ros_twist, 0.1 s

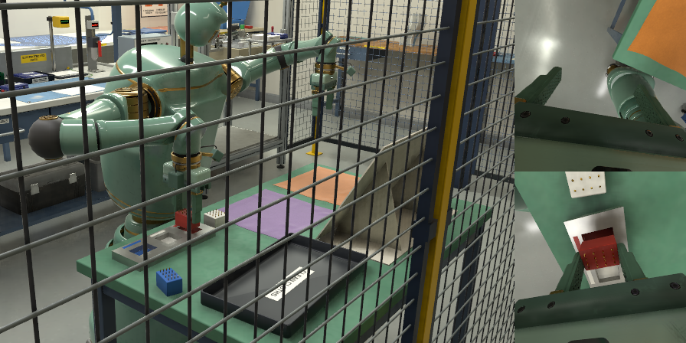R 384 -359 59, 0 0 -100, 98 -18 0, 49. L 414 392 176, 0 0 -100, 0 -100 0, 110. Base. Camera 1129 -1452 615, -43 84 -32, 88 47 3

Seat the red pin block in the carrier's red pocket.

right_twist: {linear: {x: -0.003, y: 0.008, z: -0.016}, angular: {x: -0.05, y: -0.02, z: 0.06}}
right_gripper: {position: 0.038}
left_twist: {linear: {x: 0.000, y: 0.000, z: 0.000}, angular: {x: 0.00, y: 0.00, z: 0.00}}
left_gripper: {position: 0.110}
cmd_vel: {linear: {x: 0.000, y: 0.000}, angular: {z: 0.00}}
